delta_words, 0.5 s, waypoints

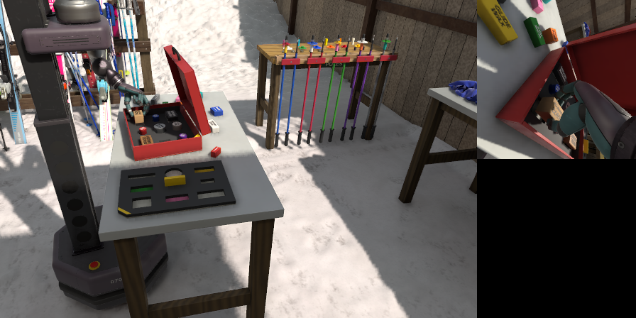R -421 630 1383, 18 86 -47, 93 0 36, 33, tips 15 23 124, 24 71 125, 6 70 125, -10 42 56, -22 42 51. Base. Camera 1471, 1 52 85, 100 -3 0

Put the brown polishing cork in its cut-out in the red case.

R right 1 down 9 near 1 ccw 1 close 15t502520495i499490498m500490497r500500500l501499501 B499500500
